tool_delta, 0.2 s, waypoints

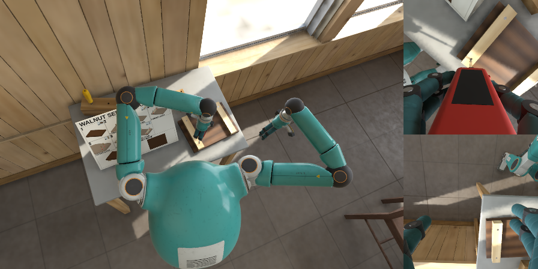R 445 1124 493, 0 100 0, -88 0 -47, 110, tips 0 -64 146, 12 63 146, -12 63 147. L 110 1148 486, 0 100 0, 43 0 90, 35, tips 0 27 145, 12 -26 146, -12 -26 146. Base. Camera 1359, 9 92 38, 100 -9 0

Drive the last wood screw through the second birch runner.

R500500499500500500499t500500500i500500501m500500500 L500500510500500500485t500468486i500526491m500526491 B500500500
